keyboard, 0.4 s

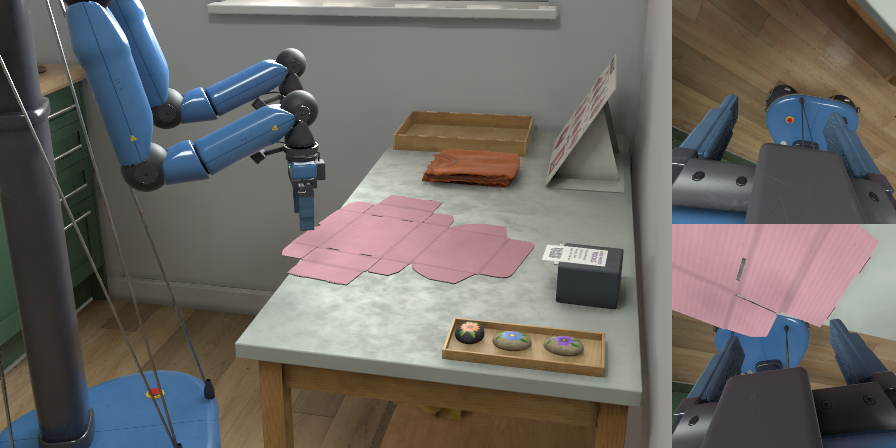R -84 666 1750, 0 100 0, 15 0 -99, 94. L -121 665 2199, 0 100 0, 15 0 -99, 94. Base. Camera 1530, -1 37 93, 100 3 0

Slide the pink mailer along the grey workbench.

R> f42 L> f42
